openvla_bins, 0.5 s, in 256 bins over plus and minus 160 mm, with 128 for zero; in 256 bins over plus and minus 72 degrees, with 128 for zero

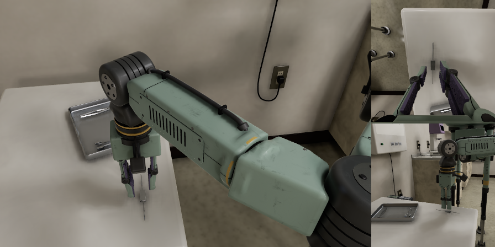R -90 118 678, -1 76 65, -99 10 -13, 30. Camera 1277, 1 -76 -65

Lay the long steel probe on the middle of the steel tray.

128 143 141 128 129 128 63
